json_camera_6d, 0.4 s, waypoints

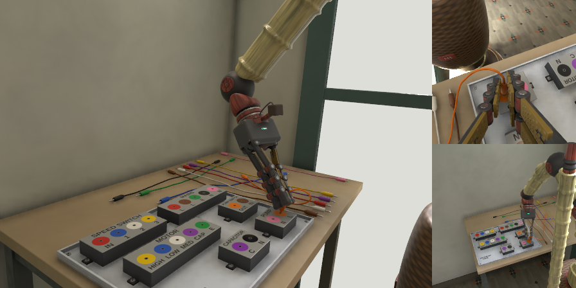R 142 111 658, 33 88 -33, -81 8 -58, 10. Camera 316, 6 -97 -22
{"arm": {"position": [0.142, 0.111, 0.658], "rotation": [0.490, -0.459, -0.741, -0.808, 0.079, -0.583], "gripper": 0.010}}

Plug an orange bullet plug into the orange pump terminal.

{"arm": {"position": [0.139, 0.112, 0.663], "rotation": [0.549, -0.248, -0.798, -0.809, 0.084, -0.582], "gripper": 0.000}}
